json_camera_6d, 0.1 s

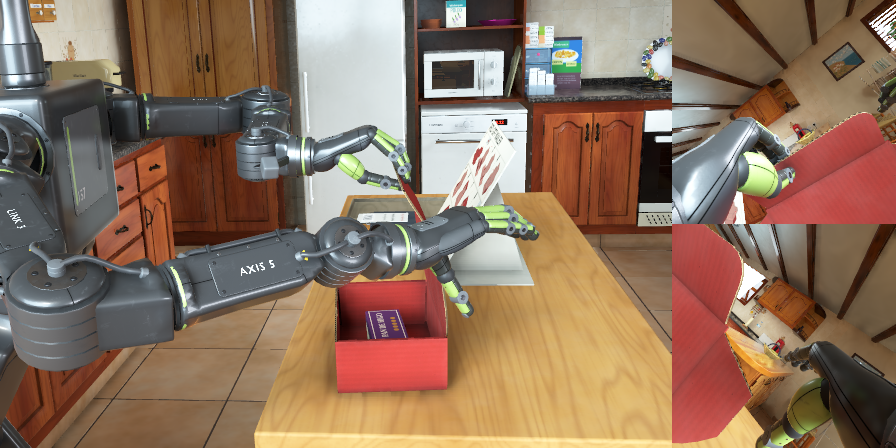R 195 57 943, 71 57 41, 57 -81 14, 96, tips 15 -12 123, 21 106 124, 4 106 125, -13 107 122, -28 104 102. L 98 -68 1141, 81 58 9, -59 78 22, 0, tips 15 -39 124, 21 -53 125, 4 -52 125, -13 -53 122, -28 -56 110. Base. Camera 518, -4 -96 -27
{"right": {"position": [0.195, 0.057, 0.943], "rotation": [-0.412, -0.136, 0.901, 0.571, -0.809, 0.139], "gripper": 0.096, "thumb": [0.015, -0.012, 0.123], "index": [0.021, 0.106, 0.124], "middle": [0.004, 0.106, 0.125], "ring": [-0.013, 0.107, 0.122], "little": [-0.028, 0.104, 0.102]}, "left": {"position": [0.098, -0.068, 1.141], "rotation": [-0.057, 0.236, -0.970, -0.587, 0.778, 0.224], "gripper": 0.000, "thumb": [0.015, -0.039, 0.124], "index": [0.021, -0.053, 0.125], "middle": [0.004, -0.052, 0.125], "ring": [-0.013, -0.053, 0.122], "little": [-0.028, -0.056, 0.110]}, "base": [0.000, 0.000, 0.000]}

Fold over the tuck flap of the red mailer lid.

{"right": {"position": [0.196, 0.057, 0.943], "rotation": [-0.412, -0.137, 0.901, 0.573, -0.808, 0.139], "gripper": 0.096, "thumb": [0.015, -0.012, 0.123], "index": [0.021, 0.106, 0.124], "middle": [0.004, 0.106, 0.125], "ring": [-0.013, 0.106, 0.122], "little": [-0.028, 0.104, 0.103]}, "left": {"position": [0.093, -0.049, 1.147], "rotation": [-0.052, 0.240, -0.969, -0.489, 0.840, 0.235], "gripper": 0.000, "thumb": [0.017, -0.056, 0.117], "index": [0.020, -0.044, 0.121], "middle": [0.005, -0.047, 0.123], "ring": [-0.013, -0.048, 0.120], "little": [-0.027, -0.052, 0.108]}, "base": [0.000, 0.000, 0.000]}
